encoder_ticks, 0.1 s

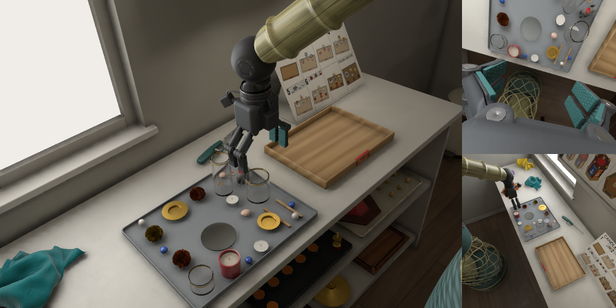R joints 161 0 20 112 -9 -51 24, 634 -57 306, 0 0 -100, 0 -100 0, 112. Torso joints 605. Base. Camera 95 437 876, 63 -48 -61, -66 -75 -8
3881,2052,2272,3321,1951,1471,2321,112,605,0,0,2048

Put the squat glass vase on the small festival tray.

3883,2052,2273,3322,1951,1471,2321,112,606,45,0,2036
